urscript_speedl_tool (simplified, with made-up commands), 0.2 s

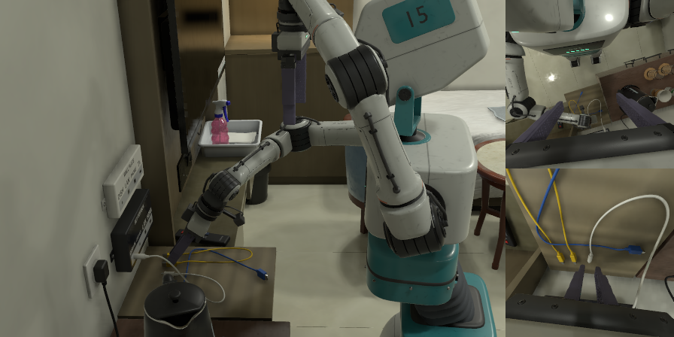R -240 844 1297, -57 82 8, -13 0 -99, 24. L 75 401 1176, 0 100 0, -23 0 -97, 128. Base. Camera 909, -2 42 91, 100 4 0

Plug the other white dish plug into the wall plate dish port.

right: speedl(in_tool([0.031, -0.005, 0.114, 0.08, 0.00, 0.11]), a=5)
right: rq_move(206)
left: speedl(in_tool([0.000, 0.000, 0.000, 0.00, 0.00, 0.00]), a=5)
left: rq_move(0)
set_base([0.000, 0.000, 0.00])
